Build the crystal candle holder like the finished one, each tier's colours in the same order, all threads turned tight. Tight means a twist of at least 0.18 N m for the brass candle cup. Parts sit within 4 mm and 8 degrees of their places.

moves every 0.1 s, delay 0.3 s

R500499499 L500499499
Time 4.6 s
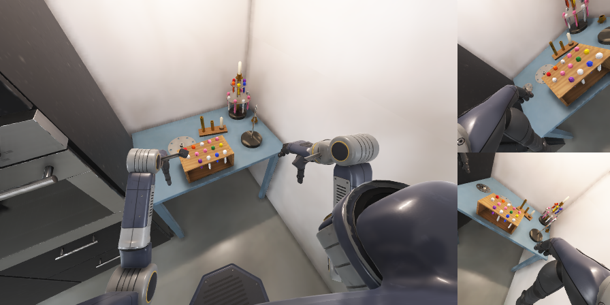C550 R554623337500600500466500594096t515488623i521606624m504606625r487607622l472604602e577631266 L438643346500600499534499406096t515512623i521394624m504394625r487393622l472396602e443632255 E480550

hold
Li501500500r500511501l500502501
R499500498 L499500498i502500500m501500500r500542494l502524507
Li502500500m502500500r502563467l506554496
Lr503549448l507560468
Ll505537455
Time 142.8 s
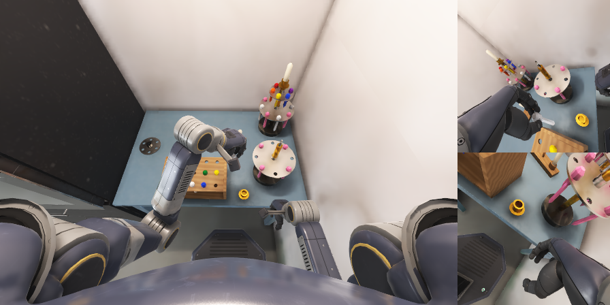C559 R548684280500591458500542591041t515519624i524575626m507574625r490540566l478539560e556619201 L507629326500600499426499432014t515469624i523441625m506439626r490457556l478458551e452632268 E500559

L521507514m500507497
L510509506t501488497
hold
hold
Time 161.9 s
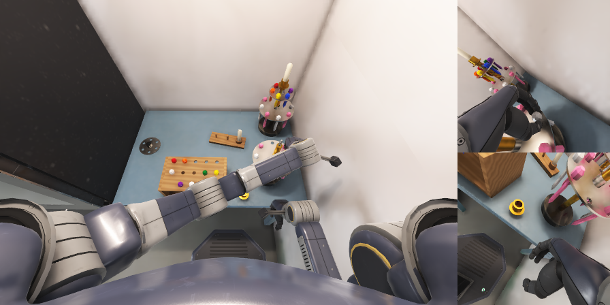C559 R548684280500591458500542591041t515519624i524575626m507574625r490540566l478539560e556619201 L568657338500600501465501406018t514470624i524438625m506437625r490457556l478458551e485614283 E500559

L497464490500502500500r500501503
L492454482500503500500r500503504l500500502
L481453474500504500500r500502503l500500503
L468459468500505500500r500501503
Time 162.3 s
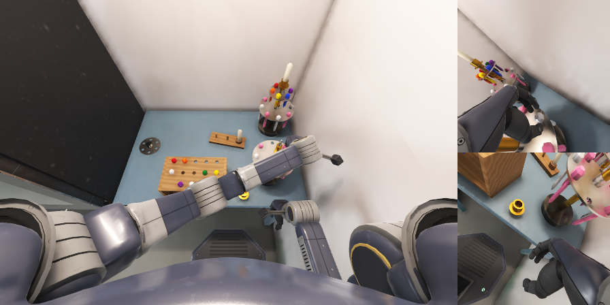C559 R548684280500591458500542591041t515519624i524575626m507574625r490540566l478539560e556619201 L568652338500600501464501407029t515475624i524431625m506431625r490458560l479461554e485614283 E500559

L456471467500506501500r500500502l500500503
L448482468499507501500r500500502
L444493470499508501500
L442500472500508501500
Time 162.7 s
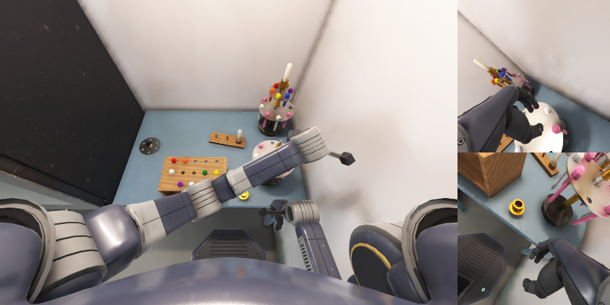C559 R548684280500591458500542591041t515519624i524575626m507574625r490540566l478539560e556619201 L560633328501600501459502409030t515475624i524431625m506431625r490460564l478461558e481617282 E500559

L441506474500508501500
L440510476499508501500
L440513479499508501500
L441516481499508500500
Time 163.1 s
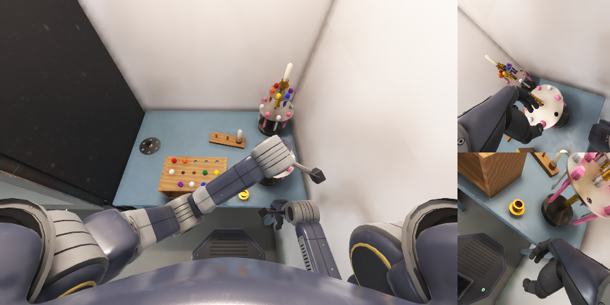C559 R548684280500591458500542591041t515519624i524575626m507574625r490540566l478539560e556619201 L537629316501600501449502414030t515475624i524431625m506431625r490460566l478461559e466628273 E500559

L441519484500508500500
L441521487500508501500
L442522490500507501500
L443524494500507500500
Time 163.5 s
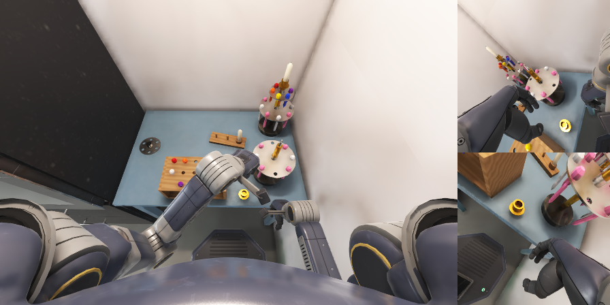C559 R548684280500591458500542591041t515519624i524575626m507574625r490540566l478539560e556619201 L512634307501600500439501421030t515475624i524431625m506431625r490460566l478461559e448635252 E500559

L444527500500507501500
L446529506501506501500
L453528514501505501500
L462526521500504501500
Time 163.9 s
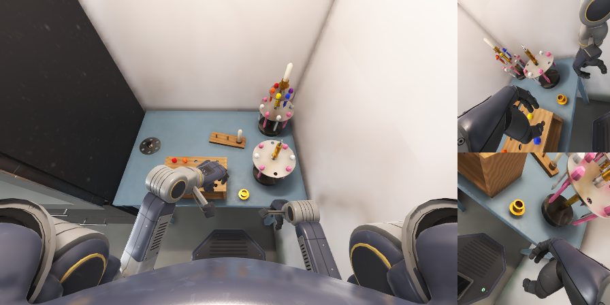C559 R548684280500591458500542591041t515519624i524575626m507574625r490540566l478539560e556619201 L486644303501600500430500428030t515475624i524431625m506431625r490460566l478461559e442631224 E500559

L476520521
L488513516500501500500
L495506508
L499502502
